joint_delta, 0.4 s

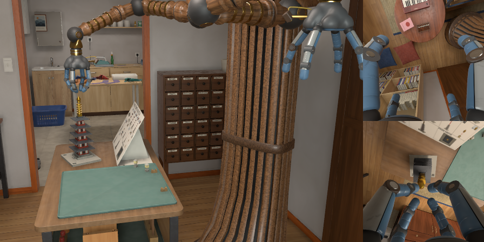R joints 92 99 -113 93 98 -67 -39, 481 -741 398, 0 0 -100, 81 59 0, 35, tips 0 -28 179, 27 0 179, 0 27 179, -27 0 179. L joints -15 88 74 117 -96 -105 -13, 471 564 607, 0 0 -100, 0 -100 0, 195, tips 0 110 179, 110 0 179, 0 -110 179, -110 0 179. Torso joints 600. Base. Camera 1467 983 721, -69 -67 -25, -70 72 1

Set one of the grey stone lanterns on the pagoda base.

R477519479566469536720501t500500500i499500500m500500500r500500500 B500500500
